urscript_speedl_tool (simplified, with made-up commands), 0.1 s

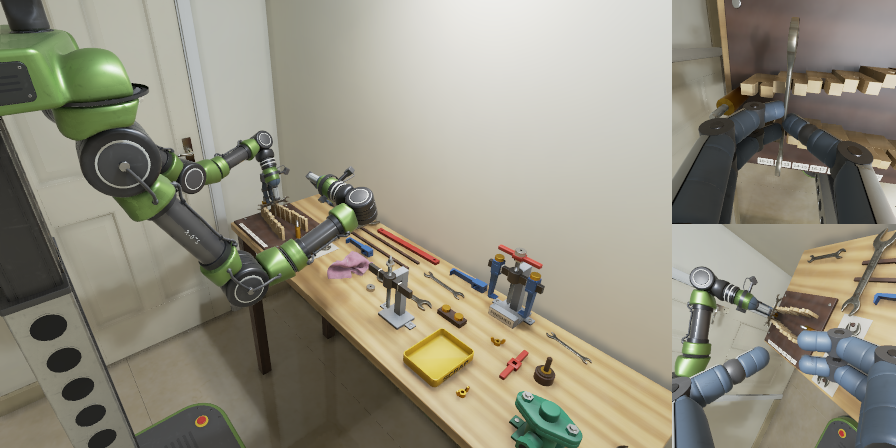R -52 539 1141, -26 44 86, 72 68 -14, 23, tips 0 -21 129, 12 19 131, -12 19 131. L -266 741 1475, -6 99 9, 59 11 -80, 0, tips 0 7 144, 12 -7 146, -12 -7 146. Base. Camera 1679, -1 50 87, 100 2 0

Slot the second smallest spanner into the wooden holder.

right: speedl(in_tool([0.000, 0.000, 0.000, 0.00, 0.00, 0.00]), a=5)
right: rq_move(209)
right: set_thumb([0.000, 0.000, 0.000])
right: set_index([0.000, 0.000, 0.000])
right: set_middle([0.000, 0.000, 0.000])
left: speedl(in_tool([-0.014, 0.006, 0.048, 0.00, 0.00, 0.00]), a=5)
left: rq_move(255)
left: set_thumb([0.000, 0.000, 0.000])
left: set_index([0.000, 0.000, 0.000])
left: set_middle([0.000, 0.000, 0.000])
set_base([0.000, 0.000, 0.00])
